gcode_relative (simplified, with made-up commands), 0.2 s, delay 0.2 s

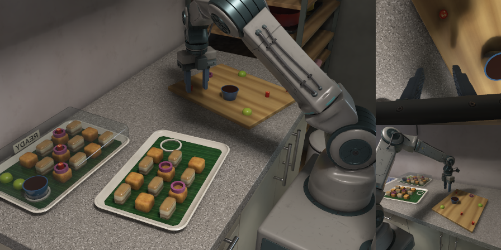R 569 -147 74, -1 -1 -100, -55 -83 1, 47. Camera -81 850 682, 48 -70 -53, -83 -57 0

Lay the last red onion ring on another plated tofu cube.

G91 G1 X17.8 Y-43.9 Z-1.4
